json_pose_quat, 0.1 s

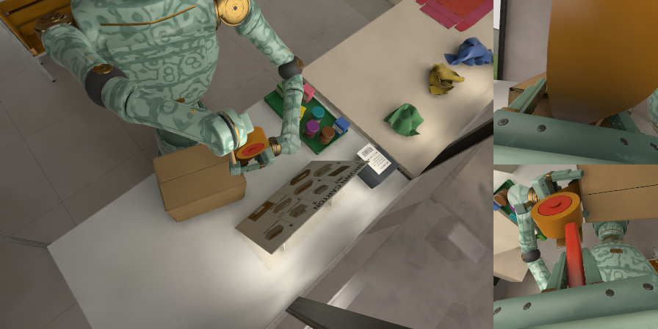R 458 117 1143, -47 23 -85, 2 -96 -27, 22. L 458 131 963, 4 -98 20, -100 -4 0, 90. Base. Camera 804 7 1765, -35 17 -92, 34 94 5
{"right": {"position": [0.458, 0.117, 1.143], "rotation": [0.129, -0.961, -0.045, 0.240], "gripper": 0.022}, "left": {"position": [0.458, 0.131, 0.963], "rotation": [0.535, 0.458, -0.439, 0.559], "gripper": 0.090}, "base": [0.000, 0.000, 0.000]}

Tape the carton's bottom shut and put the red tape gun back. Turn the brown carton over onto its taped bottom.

{"right": {"position": [0.459, 0.115, 1.143], "rotation": [0.123, -0.962, -0.044, 0.240], "gripper": 0.000}, "left": {"position": [0.458, 0.132, 0.956], "rotation": [0.527, 0.463, -0.448, 0.554]}}
